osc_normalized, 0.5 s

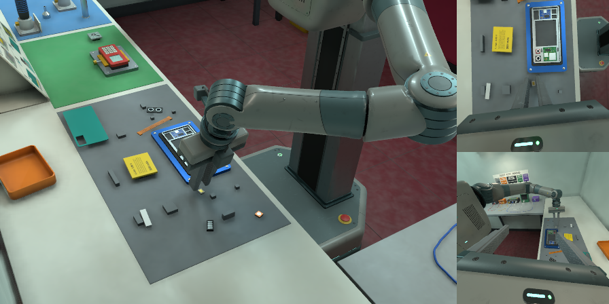R 468 -99 342, -21 91 -37, 96 11 -27, 128. L 566 330 29, 3 -33 -94, -99 -10 0, 18. Base. Camera 934 1023 754, -41 -66 -63, -86 50 4

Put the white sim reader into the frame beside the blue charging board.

[0.000, 0.000, 0.000, 0.000, 0.000, 0.000, -1.00, 0.004, -0.002, -0.029, 0.000, 0.000, 0.000, 0.72, 0.000, 0.000, 0.000]
